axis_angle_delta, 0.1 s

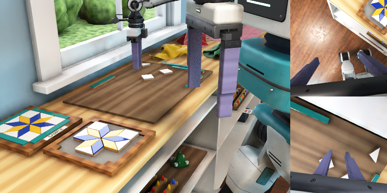R 307 -642 57, 0 1 -100, -45 -89 -1, 40. L 340 180 252, 0 0 -100, 0 -100 0, 128. Base. Camera 571 701 485, -20 -90 -39, -97 22 -2

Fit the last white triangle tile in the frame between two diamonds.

right position: -2.0 -4.8 0.0; rotation: -0.45 -0.01 0.89 1.1
left position: 0.0 0.0 0.0
base: 0.0 0.0 0.0
